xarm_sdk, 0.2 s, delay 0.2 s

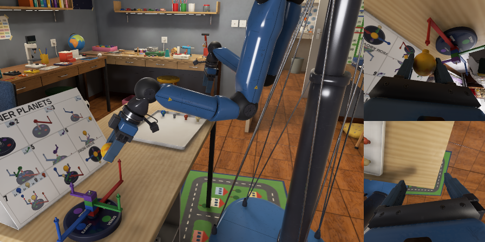R 476 -298 139, 16 -3 -99, 56 -82 12, 94. L 421 556 139, 39 40 -83, -71 70 0, 50. Base. Camera -106 1075 535, 44 -81 -38, -88 -48 2
right.set_servo_cartesian([476.0, -298.2, 139.3, 173.1, -6.8, 35.3])
right.set_gripper_position(850)
left.set_servo_cartesian([421.5, 556.1, 139.0, -179.8, 34.0, -134.3])
left.set_gripper_position(451)
base.move(0.0, 0.0, 0.0)

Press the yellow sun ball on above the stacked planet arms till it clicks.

right.set_servo_cartesian([476.0, -298.2, 139.3, 173.1, -6.7, 35.3])
left.set_servo_cartesian([393.4, 632.5, 147.6, -180.2, 34.2, -126.2])
left.set_gripper_position(382)
